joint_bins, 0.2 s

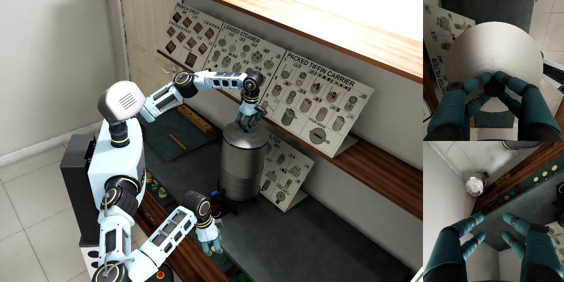R joints 125 90 -108 137 -90 91 137, 383 -311 333, 29 0 -96, 1 100 0, 30, tips 19 -23 131, 19 23 131, -19 23 131, -19 -23 131. L joints 123 23 -107 56 -64 104 -113, 561 185 468, 0 1 -100, -82 -58 -1, 3, tips 21 9 128, 19 -11 129, -19 -11 130, -19 15 130. Torso joints 818. Base. Camera 278 -978 1317, 9 78 -62, 100 -8 5

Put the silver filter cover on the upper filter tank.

128 128 128 128 128 128 128 69 128 128 128 128 128 128 128 128 128 128 128 128 127 130 128 131 127 126 129 0 128 128 128 128 128 128 128 128 128 128 128 128 128 128 128 128
